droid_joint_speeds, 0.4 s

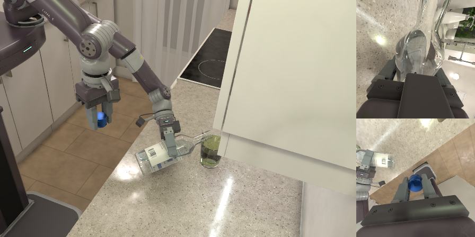R joints -8 43 4 83 0 50 -148, 536 -122 317, -1 1 -100, -41 -91 0, 33. L joints 2 105 -6 39 -89 -44 131, 691 54 93, 51 -68 -53, 16 -53 83, 83. Torso joints 981. Camera 905 -688 857, -21 76 -62, 94 34 9

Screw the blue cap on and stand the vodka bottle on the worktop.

[0.00, 0.00, 0.00, 0.00, 0.00, 0.00, 0.00, 1.00, -0.01, -0.03, 0.02, 0.03, 0.03, 0.01, -0.03, 0.22, 0.000]
